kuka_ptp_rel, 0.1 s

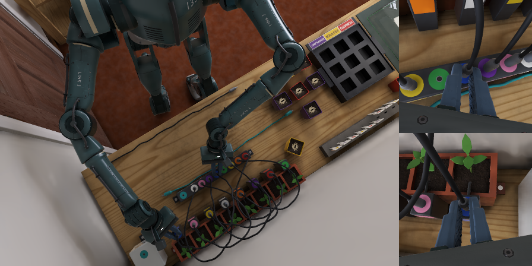R joints 85 27 -97 45 103 -40 -14, 738 -219 99, 59 30 -75, 46 -89 0, 11. L joints 93 12 -116 85 49 -50 85, 590 -8 51, 64 -16 -75, -22 -97 2, 11. Torso joints 371. Base. Camera 563 -93 1040, -13 7 -99, 34 94 2

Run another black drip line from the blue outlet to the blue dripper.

R: PTP_REL {A1 0.15, A2 0.62, A3 -0.23, A4 1.11, A5 -0.31, A6 0.19, A7 0.65}
R: GRIP(0.0)
L: PTP_REL {A1 0.02, A2 0.02, A3 0.01, A4 0.08, A5 -0.04, A6 -0.05, A7 0.05}
L: GRIP(0.0)
